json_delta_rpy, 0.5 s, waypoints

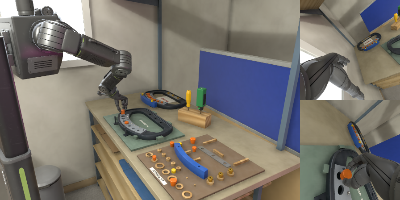R 501 22 81, 4 -19 -98, 97 24 -1, 24, tips 12 21 105, 20 57 105, 6 58 105, -9 36 47, -18 35 43. L 383 403 488, 0 0 -100, -100 0 0, 81, tips 13 10 103, 18 -89 104, 3 -90 105, -11 -90 102, -24 -88 86. Base. Camera -247 -1087 609, 62 71 -33, 75 -67 -2

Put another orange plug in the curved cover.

{"right": {"position": {"x": 1.1, "y": 1.8, "z": -7.0}, "rotation": {"roll": -0.6, "pitch": -0.2, "yaw": 1.7}, "grip": 0.11, "thumb": {"thumb_x": 2.0, "thumb_y": 11.0, "thumb_z": -3.0}, "index": {"index_x": -0.6, "index_y": -5.7, "index_z": -1.8}, "middle": {"middle_x": -0.1, "middle_y": -4.8, "middle_z": -1.3}, "ring": {"ring_x": 0.8, "ring_y": -0.6, "ring_z": -0.3}, "little": {"little_x": 0.3, "little_y": 0.0, "little_z": 0.0}}, "left": {"position": {"x": 0.0, "y": -0.9, "z": 0.1}, "rotation": {"roll": 0.1, "pitch": 0.4, "yaw": -0.1}}, "base": {"forward": 0.1, "left": -0.1, "turn_left": 0.0}}
